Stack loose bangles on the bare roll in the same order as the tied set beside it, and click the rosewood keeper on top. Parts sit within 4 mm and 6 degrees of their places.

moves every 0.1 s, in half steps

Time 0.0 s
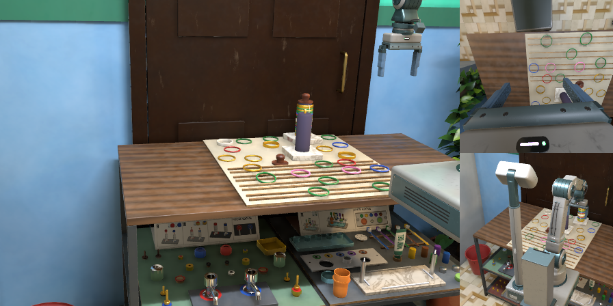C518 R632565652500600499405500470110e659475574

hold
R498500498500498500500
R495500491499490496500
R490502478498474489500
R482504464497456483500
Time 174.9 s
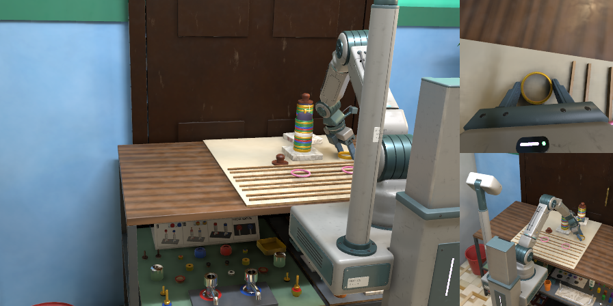C518 R614650706544586524548500413064e591540625

R500492500500500502493
R498474500500500502504
R492444499
R480416499500502500500
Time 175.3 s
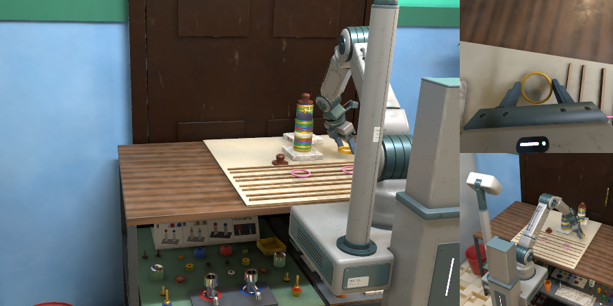C518 R613642706544587524548500413064e592537623

R465400500
R453398500500504500500
R443402500500506500500
R437406499500506500500
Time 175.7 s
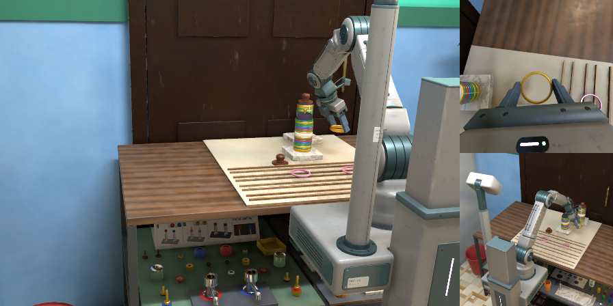C518 R603622706544587523546500411064e591530616

R433410501500506500500
R425414499500506500500
R419424500500506500500
R411434501500504500500
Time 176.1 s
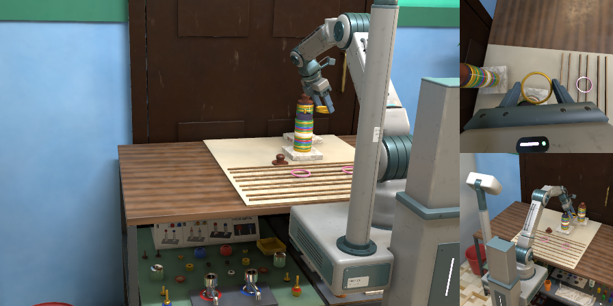C518 R587605706545587521542500409064e586528612

R415456502500504500500
R427484502
R449506501
R469512501
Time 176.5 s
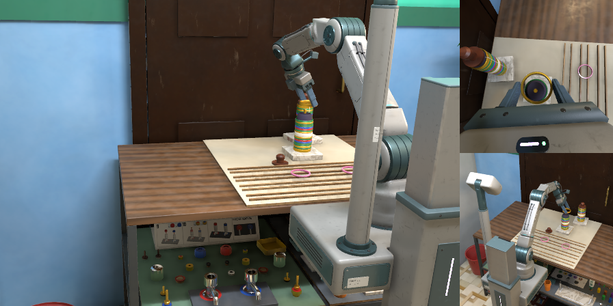C518 R573602706546587520541500409064e579531614

R484516499
R494518501
R498520500
R500518500
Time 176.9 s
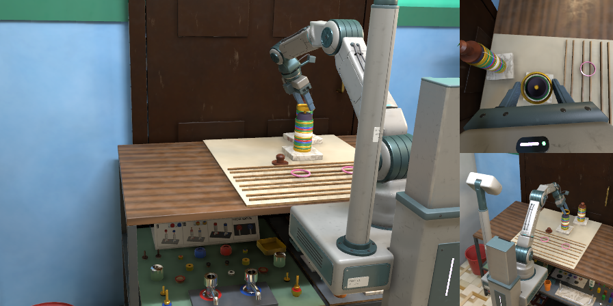C518 R572605706545587520541500409064e578532615

R500512500
R500508502
hold
hold
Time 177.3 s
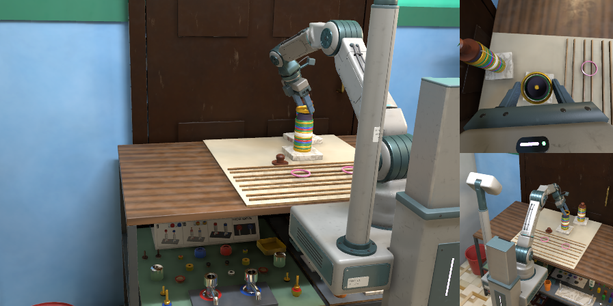C518 R571607706545587520541500409064e577533615

hold
R500506500
R502514500
R502526500
R500532500
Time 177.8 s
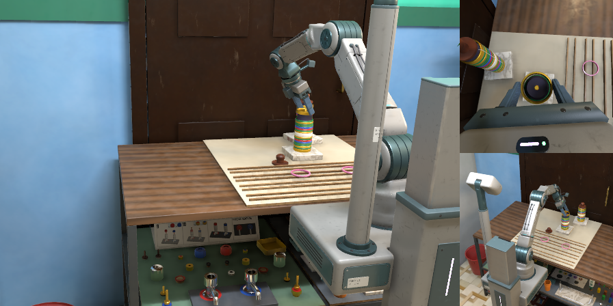C518 R572610706545587520541500409064e577533616

R500530500
R500520500
R500510500
hold
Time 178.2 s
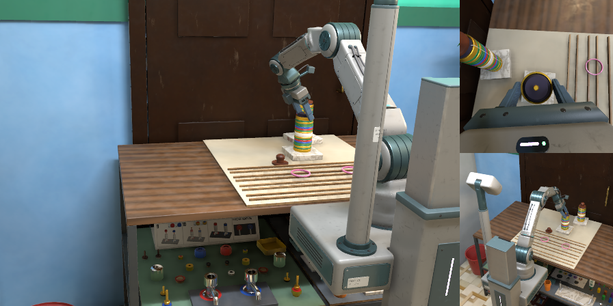C518 R572614706545587520541500409064e577535617

hold
R500502500500500500515
hold
hold
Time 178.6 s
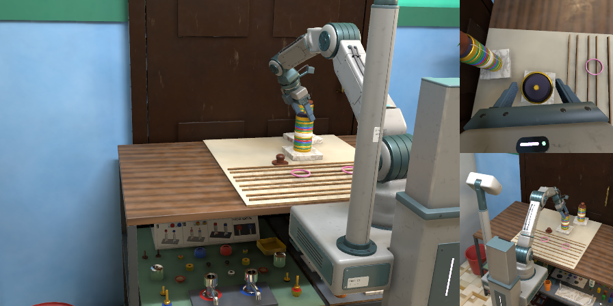C518 R571615706546587520541500409079e577535617

hold
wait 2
R487500494500500502500
R472502485497502508500
R451514467493506517500
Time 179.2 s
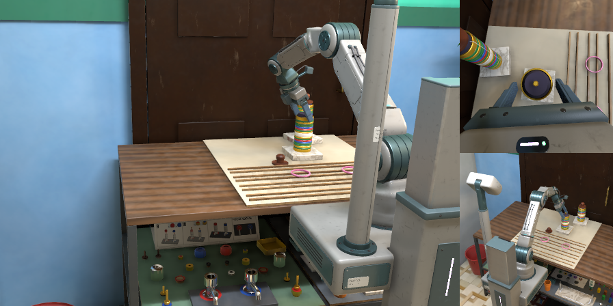C518 R569615705544588519541500409079e576534617

R441532453490510525500
R439550441486512534500
R444562434485514540500
R453568433487514542500
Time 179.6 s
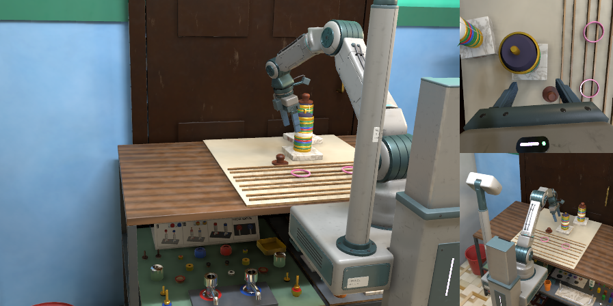C518 R557624694525597508533500405079e579532616

R457568434487512538500
R461560445491510531500
R469546456494508523500
R480530472496504513500
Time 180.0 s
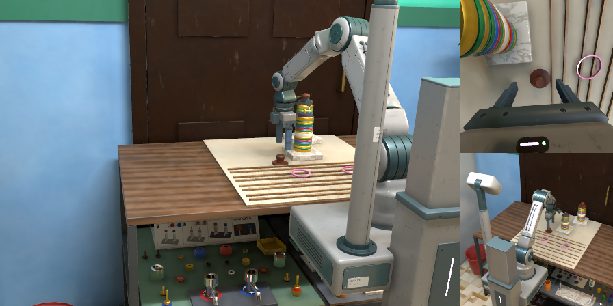C518 R549636682503600501525500403079e584531615

R488518486
R497514495500500502500
R498510500
R502506500
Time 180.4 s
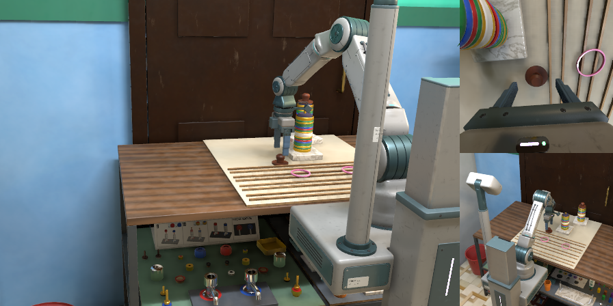C518 R547639680500600500524500403079e584531616

hold
hold
R500500500
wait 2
R498512500500500500477
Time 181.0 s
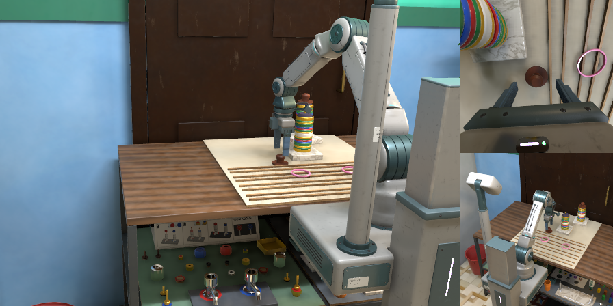C518 R548640680500600500524500403079e584531616

R498526500
R498538500
R498540500
R498532500
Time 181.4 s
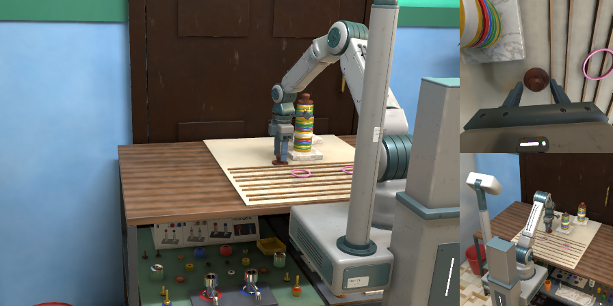C518 R547646680500600500524500403056e583534619

R500522500
R500512500
R500504500
hold
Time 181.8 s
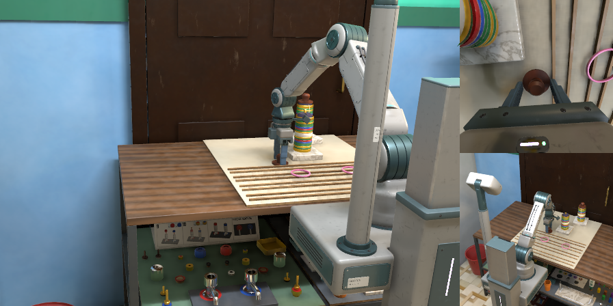C518 R547649680500600500524500403056e582536620

hold
R500504500500500500460
R500504500500500500460
R499504504502500500460
R500504502502500500490
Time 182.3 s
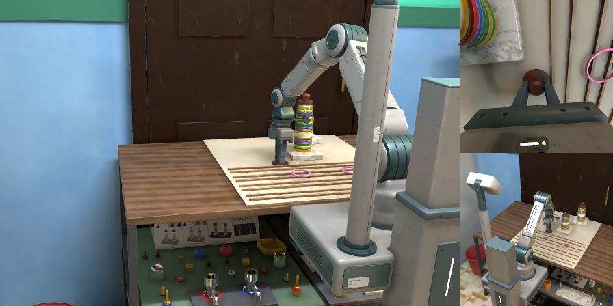C518 R547649679500600499524499403030e582536620

R502494502502500500490
R502478502502500500490
R505446505
R509414510
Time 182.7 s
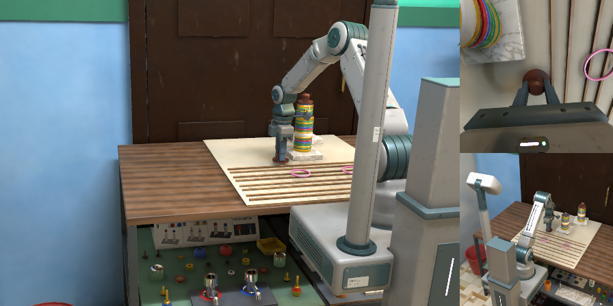C518 R547644680500600500525500403030e583533618

R517396519
R524394524
R529396529
R532396536
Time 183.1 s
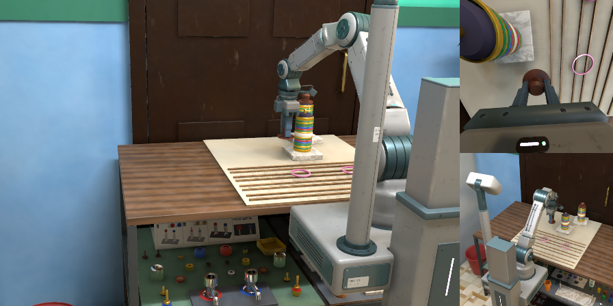C518 R552623685500600500525501403030e588527613

R536400541
R541406546
R541426544
R536454537
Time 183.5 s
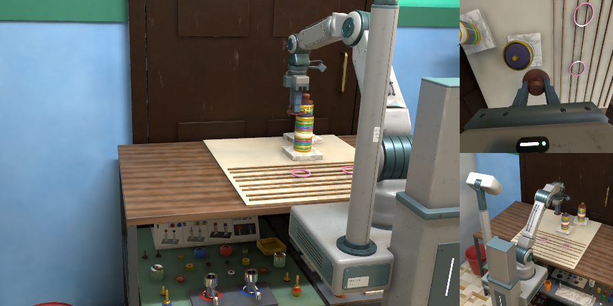C518 R560604694500600500525500403030e592527613

R524482526
R515500517
R507508509
R501508504
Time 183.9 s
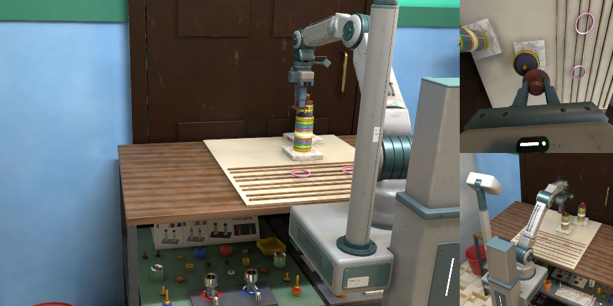C518 R563602698500600500525500403030e593529616

R498506502
hold
R500502500
hold
hold
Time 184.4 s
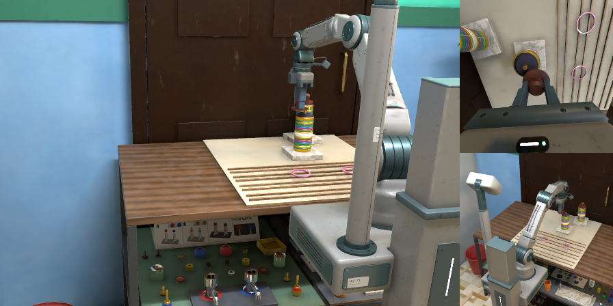C518 R563603698500600500525500403030e593529616

hold
R515500517
R529500531
R534502536
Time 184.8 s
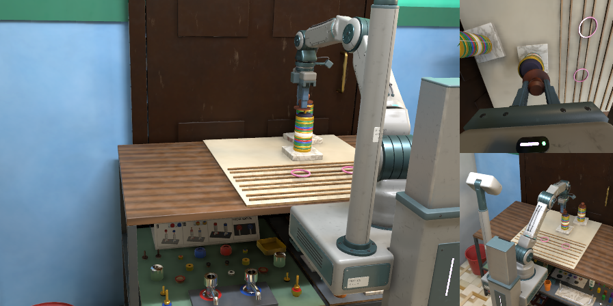C518 R567603702500600500525500403030e593531618

R526500529
R514502515
R505506505
R500510500
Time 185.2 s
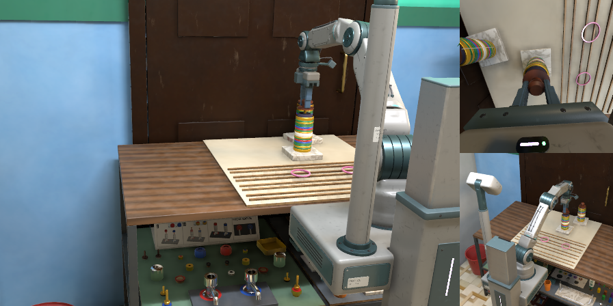C518 R569604705500600500525501403030e594534621

R500512500
R500514500
R500514500
R500512500
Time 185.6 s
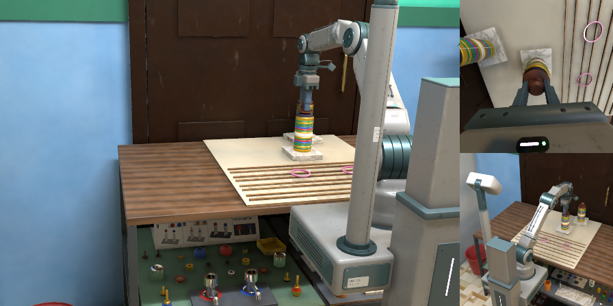C518 R569607705500600501525501403030e594534621

hold
hold
hold
R500508500
R500520500
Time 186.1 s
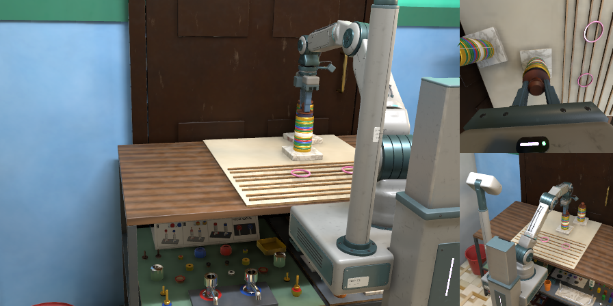C518 R569608705500600500525501403030e594535621

R500526500
R500534500
R500538498
R500542498
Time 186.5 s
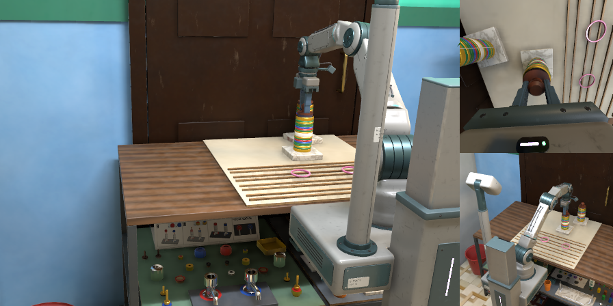C518 R569609706499600502525502403031e594535621

R500542498
R500542498496500499500
hold
hold
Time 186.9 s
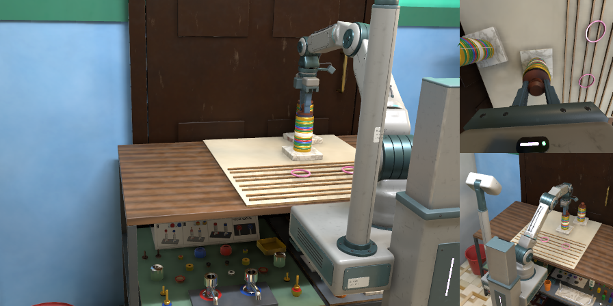C518 R569609706500600501525501403030e594535622

R500526498
R500512498
R500504498
R500498498
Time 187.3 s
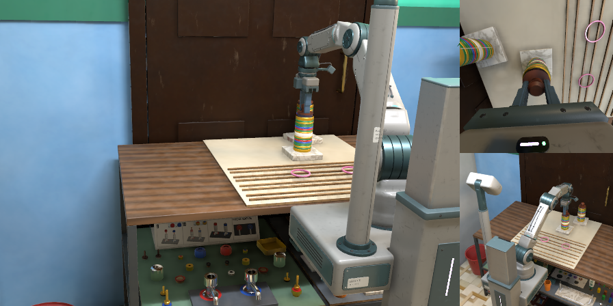C518 R569609706500600501525501403030e594535622

R500496498
hold
hold
R500496498498500500540
R500496498498500500540
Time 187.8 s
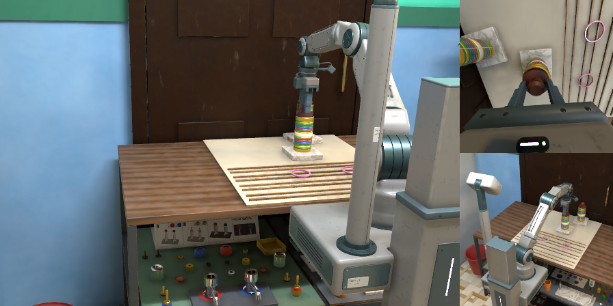C518 R569608705500600500525500403057e594535622

R500498498500500500538
hold
hold
hold
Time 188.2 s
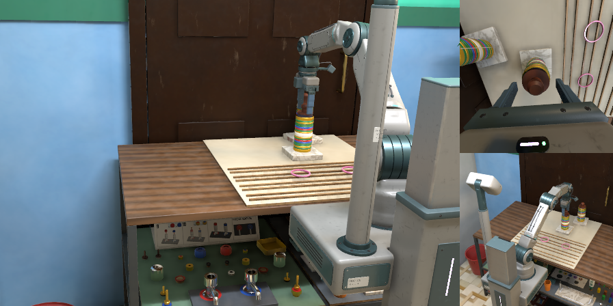C518 R569608705500600500525500403080e595535621

R500496500
R500486500
R500464500
R500438500
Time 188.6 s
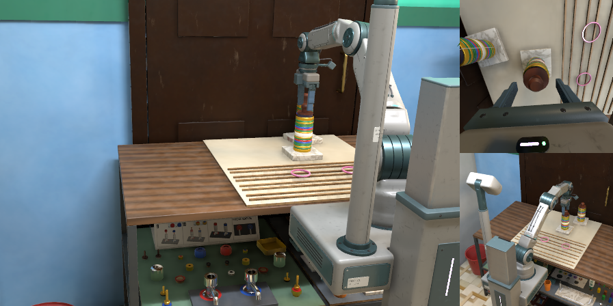C518 R569603705500600500525500403080e594534621

R501414492
R503402480
R508400467
R510408455
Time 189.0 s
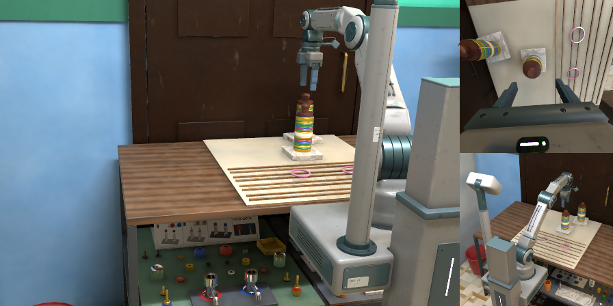C518 R570583701500600501525501403080e595530617

R510424451
R510444455
R507468471
R502488488
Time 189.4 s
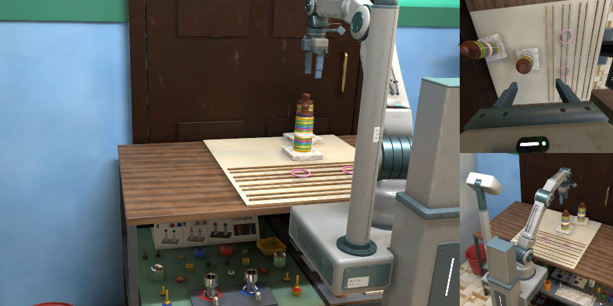C518 R572573693500600501525501403080e596522608

R500498498
hold
hold
hold
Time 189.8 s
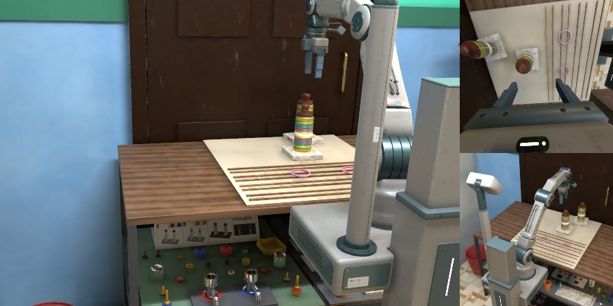C518 R572573693500600500525500403080e596522608

hold
hold
hold
hold
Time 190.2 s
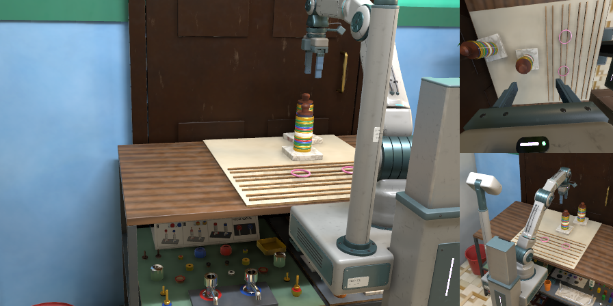C518 R572573693500600500525500403080e596522608

done
